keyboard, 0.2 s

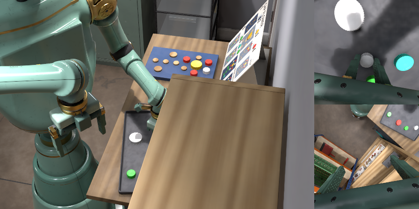R -215 870 771, 0 100 0, 80 0 61, 110. L -26 1326 1183, -1 100 0, 53 1 85, 32. Base. Camera 1348, -2 70 72, 100 3 0

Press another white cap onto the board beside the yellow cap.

L> x10
